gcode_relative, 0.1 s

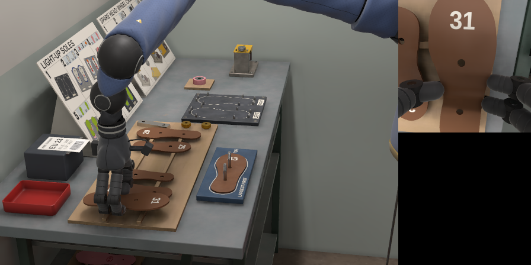R 862 -24 40, -2 -5 -100, 34 94 -5, 49, tips 0 -37 161, 15 36 161, -15 33 160. Camera 870 1295 789, -13 -90 -41, -99 16 -3

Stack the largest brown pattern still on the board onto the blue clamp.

G91 G1 X-0.4 Y-0.3 Z6.0 A0.0 B0.0 C1.0 S34.5
